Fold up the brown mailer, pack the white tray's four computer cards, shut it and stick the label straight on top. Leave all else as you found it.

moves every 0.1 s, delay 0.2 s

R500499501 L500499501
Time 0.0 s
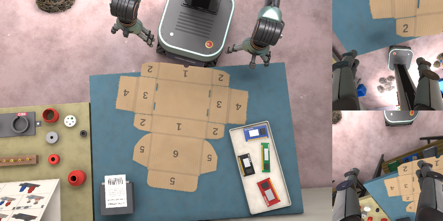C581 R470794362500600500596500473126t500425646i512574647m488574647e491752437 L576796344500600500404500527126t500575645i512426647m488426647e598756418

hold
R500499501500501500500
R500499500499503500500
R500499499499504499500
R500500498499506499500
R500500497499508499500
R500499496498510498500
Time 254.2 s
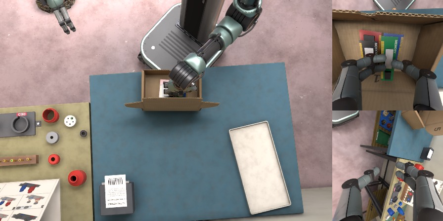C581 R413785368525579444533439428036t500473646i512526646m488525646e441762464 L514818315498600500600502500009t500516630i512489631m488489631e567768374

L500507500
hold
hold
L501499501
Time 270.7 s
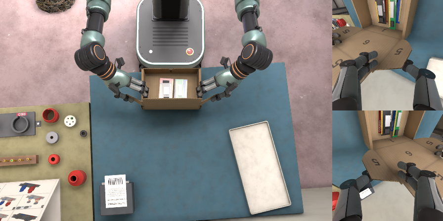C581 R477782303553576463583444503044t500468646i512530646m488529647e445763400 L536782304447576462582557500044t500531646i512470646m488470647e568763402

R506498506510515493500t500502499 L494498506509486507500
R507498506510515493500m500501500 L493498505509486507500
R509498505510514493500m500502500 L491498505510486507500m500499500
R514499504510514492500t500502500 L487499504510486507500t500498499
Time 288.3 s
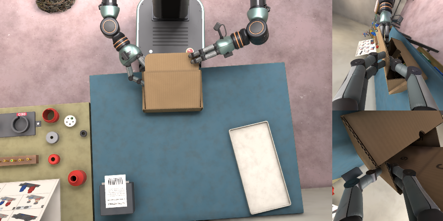C581 R483804323559522422575449543003t500479644i512497645m488501647e448767445 L526790340410534472522589539000t500505644i512489646m488490646e580767436

R482496526498499502500t500488501i500521501m500517500
R470496521496499504500t500487502i500518502 Lt500483490m500517492
R459498515495499507500t500485502
R455501510495499508500t500479504
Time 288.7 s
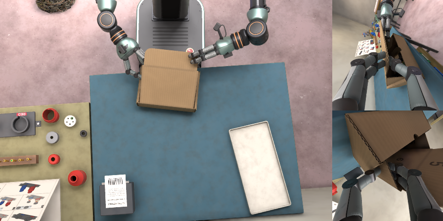C581 R479803332560522423575450544017t500479643i512512645m488514646e441765453 L526790341410534472522589539000t500505644i512490646m488490647e579767436

R467501505t500488504i500500501m500500501
Rt500505500i500498499m500498499 Li500512495m500513494
Rt500516498i500496499m500495499
Rt500503500i500502500m500501500
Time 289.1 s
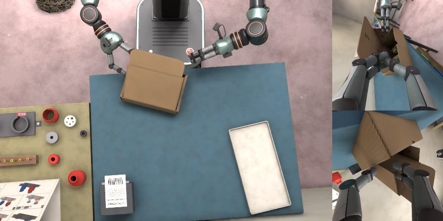C581 R465804335560522423577458548032t500470646i512518647m488519647e429762455 L526790340411535472523589539000t500499641i512494644m488495644e580767436

R500499501t500501501i500503501
Rt500501501
R499500499503501499500t500494500i500510500m500511500
R499500497510503496500t500485500i500518500m500518500 Lt500493497i500506498m500508497
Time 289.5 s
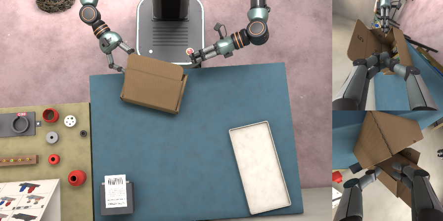C581 R465803335559522423578458547026t500477646i512519647m488519646e429762455 L526790340410535472523589539000t500499641i512495644m488496644e580767436

R499500495515504493500t500477500i500525500m500525500 Lt500499500i500501500m500503499
R498501495517505493500t500474500i500527500m500527500 L501499501t500505502i500497501m500498501
R497501495517505493500t500473500i500528500m500528500
R497501495517505493500t500472499i500526500m500528500
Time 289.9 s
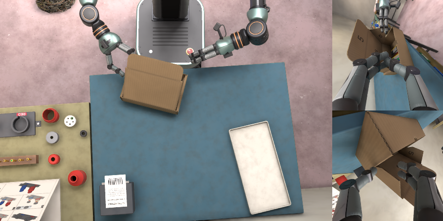C581 R464804333558532425576445535071t500455646i512543647m488543647e428763453 L526790340410535472523589539000t500501643i512493645m488494645e580767436

R498500497511504495500t500474496i500524497m500528496
R499500499t500474491i500527490m500527490
R500500501t500474485i500529485m500527485 Lt500493497i500506498m500506498
Rt500477484i500527484m500525485 Lt500485493i500512495m500513495
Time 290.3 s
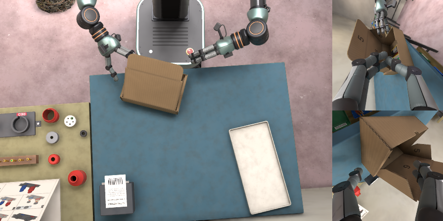C581 R463805332556540428574436521126t500426644i512571646m488574646e428763451 L526790340410535472523589539000t500504643i512492646m488494646e580767436

Rt500484487m500517489 Lt500484491i500513494m500514493
Ri500509494 Lt500492496i500507497m500508496
R500499500501500499500 Lt500499500i500501500m500502499
R499500499505502498500 Lt500504502i500497501m500498501
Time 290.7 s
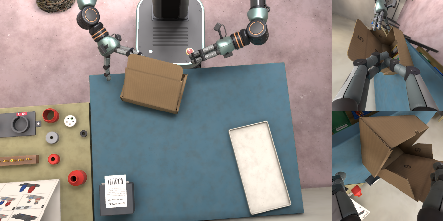C581 R464805332556540427574436521126t500399627i512601629m488602629e428763451 L526790340410535472523589539000t500500642i512495645m488496645e580767436

R498500498508503497500 L500499502t500503501
R498500498510503496500
R498500497511503495500 L501499502
R498500496514504494500 Li500501500
